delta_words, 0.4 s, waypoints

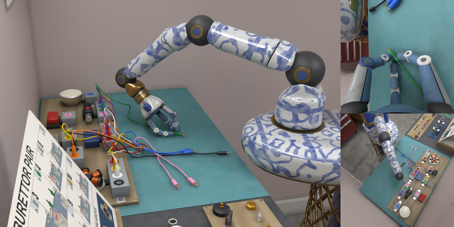R 14 647 1302, 66 66 -35, -59 75 31, 17, tips 0 -20 147, 15 -1 142, -15 -1 143. Base. Camera 1476, 0 41 91, 100 -1 0

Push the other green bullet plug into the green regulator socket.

R right 3 down 10 near 2 tipaway 0 open 14i505518506m493515506 B500500500
